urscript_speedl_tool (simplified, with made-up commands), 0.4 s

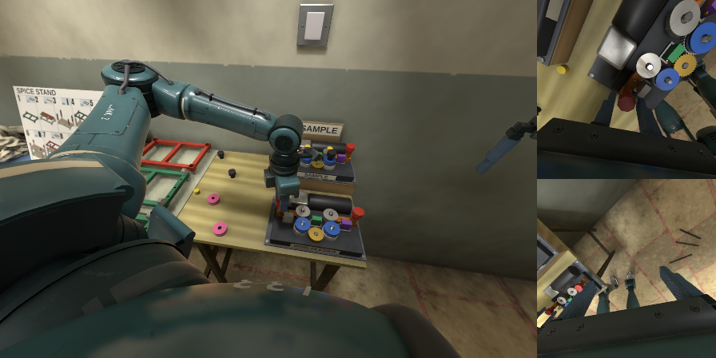R 458 218 226, 0 100 0, 81 0 -58, 110. L 35 389 316, -1 100 0, 20 0 -98, 36. Base. Camera 481, 0 69 72, 100 0 0

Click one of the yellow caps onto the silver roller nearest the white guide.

right: speedl(in_tool([0.000, 0.000, 0.000, 0.00, 0.00, 0.00]), a=5)
right: rq_move(0)
left: speedl(in_tool([-0.047, -0.033, -0.082, 0.00, 0.00, 0.02]), a=5)
left: rq_move(172)
set_base([0.000, 0.000, 0.000])
